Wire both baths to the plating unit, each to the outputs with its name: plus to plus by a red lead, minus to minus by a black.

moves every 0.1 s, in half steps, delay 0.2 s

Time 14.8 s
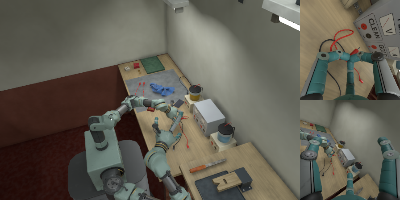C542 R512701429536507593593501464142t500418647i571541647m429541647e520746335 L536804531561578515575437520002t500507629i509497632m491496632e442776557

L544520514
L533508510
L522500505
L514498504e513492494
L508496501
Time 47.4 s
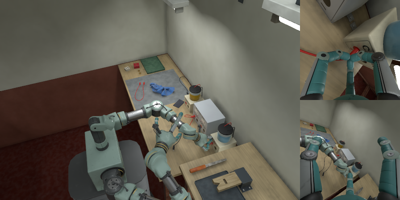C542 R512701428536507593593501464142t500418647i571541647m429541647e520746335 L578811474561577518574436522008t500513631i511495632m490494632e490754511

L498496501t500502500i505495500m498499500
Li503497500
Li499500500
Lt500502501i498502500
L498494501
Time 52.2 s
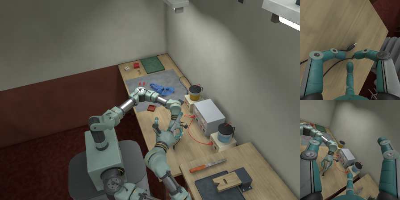C542 R512701429536507593593501464142t500418647i571541647m429541647e520746335 L519809485492585448487447416024t500520633i517490632m483490632e462753548

hold
hold
hold
L497512487
L497528474501502502500
L497542464
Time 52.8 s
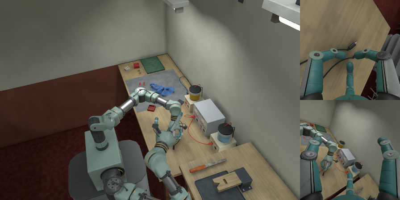C542 R512701429536507593593501464142t500418647i571541647m429541647e520746335 L519810485491585448486447416024t500520633i517490632m483490632e462754548

L498544461
L495538471
L495526481t500496500i497502500m503502500
L495516491t500495500i496502500m504502500
L498510497t500495500m504502500
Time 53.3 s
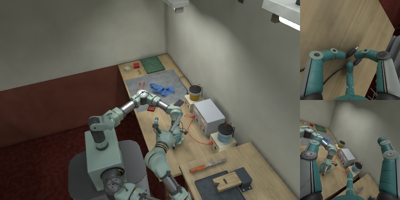C542 R512701429536507593593501464142t500418647i571541647m429541647e520746335 L519818479490585448485447416024t500520633i517490632m483490632e465758546

Lt500496500i496502500m504502500
L497502500t500496500i496502500m504502500
Lt500496500i496502500m504502500
Lt500501500i496502500m504502500
Li496502500m499500500
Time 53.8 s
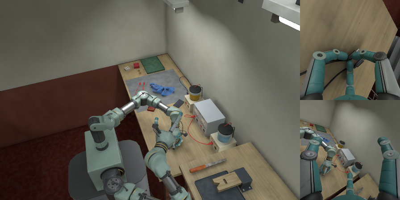C542 R512701429536507593593501464142t500418647i571541647m429541647e520746335 L518820478490585448485447416011t500513633i512493632m488493633e465759545

Lt500502500i498501500m499499500
Lt500497499i497502498m503501498
Lt500495498i497502497m505502497
hold
Lm505503497
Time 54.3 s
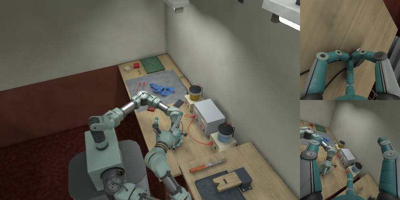C542 R512701429536507593593501464142t500418647i571541647m429541647e520746335 L518820478490585448485447416008t500513632i509495633m489494632e465759545

Lt500497499i495503496m506503496
Li494503495
Lt500497499m507504496
Lt500497499i493504494m508504495
L499496498499500498500t500496499i492504494m509505494
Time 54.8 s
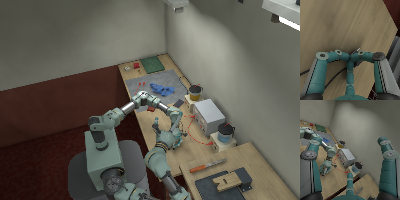C542 R512701429536507593593501464142t500418647i571541647m429541647e520746335 L518820478490585448485447416006t500510630i510495633m489494632e465759545

L499490498i491504493
L499480498i491502495m508503495
L499466498t500500501i493502496m507502496
L500450500t500499501i493502496
L498436501
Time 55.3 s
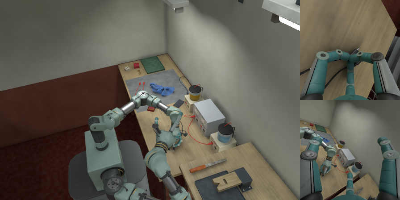C542 R512701429536507593593501464142t500418647i571541647m429541647e520746335 L518819478491585448485447417002t500507629i510497632m491496632e465758546

L501424507499490498500t500499500i492502495e492458509
L504418518497476500500
L508426529497458500500
L511448543496444501500
L514470550496434501500
